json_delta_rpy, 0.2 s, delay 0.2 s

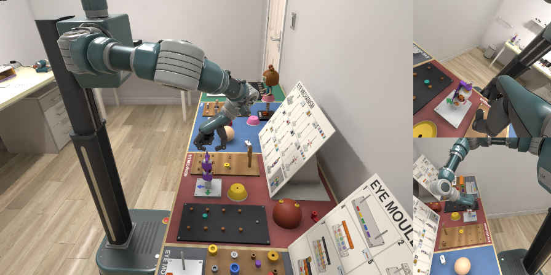R 413 -153 122, -5 -15 -99, -98 -16 8, 16, tips 17 25 107, 17 69 108, 6 43 74, -10 40 66, -21 39 59. Base. Camera 473 -872 615, -8 85 -52, 100 8 -4

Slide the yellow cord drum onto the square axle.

{"arm": {"position": {"x": 12.8, "y": 17.9, "z": -18.5}, "rotation": {"roll": -0.1, "pitch": -1.0, "yaw": 7.6}}}
